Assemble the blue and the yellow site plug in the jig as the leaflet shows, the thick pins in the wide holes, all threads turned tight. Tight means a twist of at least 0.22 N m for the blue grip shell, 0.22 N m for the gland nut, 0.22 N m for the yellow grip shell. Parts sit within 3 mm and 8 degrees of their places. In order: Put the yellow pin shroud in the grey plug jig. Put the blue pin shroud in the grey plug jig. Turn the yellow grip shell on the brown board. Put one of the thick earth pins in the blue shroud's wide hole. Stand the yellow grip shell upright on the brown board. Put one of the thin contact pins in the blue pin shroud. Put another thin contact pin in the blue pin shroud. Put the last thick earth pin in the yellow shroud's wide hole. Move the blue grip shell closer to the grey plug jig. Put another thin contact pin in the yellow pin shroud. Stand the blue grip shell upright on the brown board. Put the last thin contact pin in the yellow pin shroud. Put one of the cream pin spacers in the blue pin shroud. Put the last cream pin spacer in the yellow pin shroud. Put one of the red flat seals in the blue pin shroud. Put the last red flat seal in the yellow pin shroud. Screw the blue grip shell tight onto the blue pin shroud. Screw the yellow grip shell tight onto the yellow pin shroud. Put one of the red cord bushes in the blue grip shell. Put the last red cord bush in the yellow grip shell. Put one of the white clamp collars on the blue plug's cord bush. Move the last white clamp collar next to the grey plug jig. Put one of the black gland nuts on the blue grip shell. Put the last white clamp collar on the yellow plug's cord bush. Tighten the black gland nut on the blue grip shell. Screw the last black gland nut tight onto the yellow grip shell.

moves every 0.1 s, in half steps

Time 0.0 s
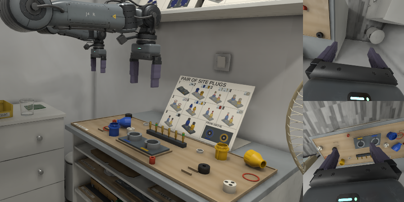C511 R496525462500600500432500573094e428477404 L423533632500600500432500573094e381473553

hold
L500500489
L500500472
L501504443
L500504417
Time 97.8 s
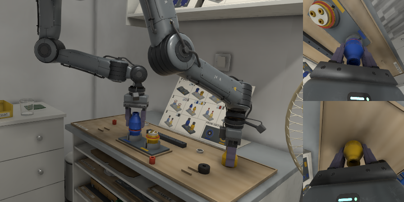C511 R575590463500600500475500403053e514498415 L488575506500600500404500527052e400502511

L499500501500612500500
L499500501500612500500
L499500501500612500500
L499500501500612500500
L500500503501612501500
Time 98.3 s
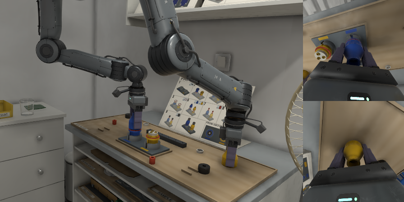C511 R576590463500600500475500403053e514498415 L488575506500600499478501598052e400502515

L501500501501612501500
L500500503500612500500
L499500501500610500500
L500500503501610499500
L501500501500612500500e534496537
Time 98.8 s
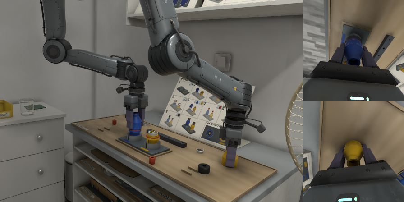C511 R576590463500600500475500403053e514498415 L488575506500600500575500566052e404502522

L501500501500612500500
L501500501500612500500
L501500501501612499500
L501500501501612499500
L501500501500612500500
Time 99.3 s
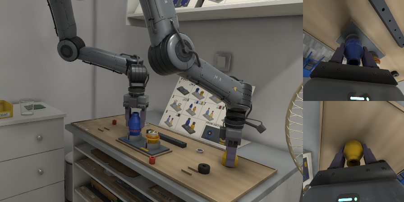C511 R576590463500600500475500403053e514498415 L488575506500600500593500464052e416499535

L501500501500612500500
L500500500501612499500e539474549
L500500500501612499500
L500500500500612500500
L501500501500604500511
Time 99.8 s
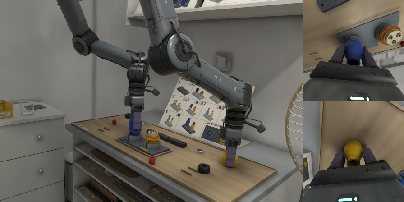C511 R576590463500600500475500403053e514498415 L488575506500600500513500401052e427491549

L500500500500564500500
hold
L500500500500502500500
hold
hold
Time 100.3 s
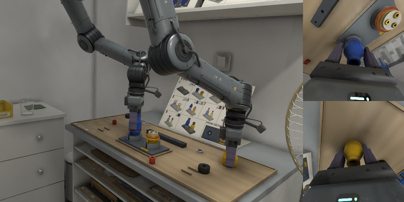C511 R575590463500600500475500403053e514498415 L488575506500600500484500401063e430489551

L501500499500492500500
L501500499500452500500e480516483
L500500500500408500500
L497502500500390500500
L500500500500388500500e459530456
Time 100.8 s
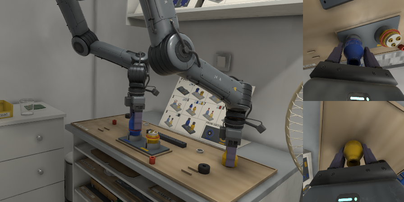C511 R575590463500600500475500403053e514498415 L488575506500600500541500409063e424493546

L501500499500388500500
L500500500500388500500
L500500500501388499500
L500500500501388499500e454520442
L500500500500388500500
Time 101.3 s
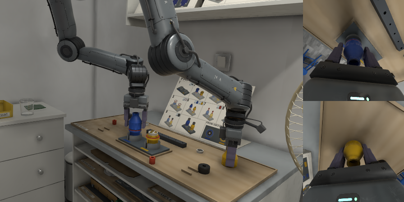C511 R575590463500600500475500403053e513498415 L488575506500600500600500493063e413500531

L500500500500388500500
L501500501500390500500
L500500500500390500500
L501498499501388499500
L501500499501388499500
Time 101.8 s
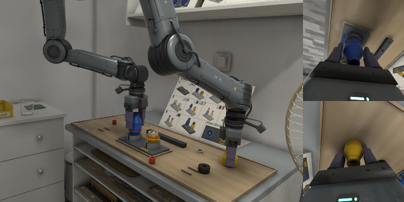C511 R575590463500600500475500403053e513498415 L488575506500600499553501585063e403502520

L500500500500390500500
L500500500500390500500
L501500501501388499500
L500500500501388499500
L500500500500390500500
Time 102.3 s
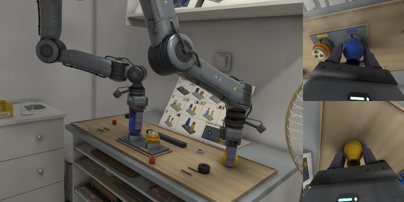C511 R575590463500600500475500403053e513498415 L488575506500600500451500587063e399502514

L500500500500388500500
L500500500500388500500
L500500500500390500500
L500500500500388500500
L500500500501388501500
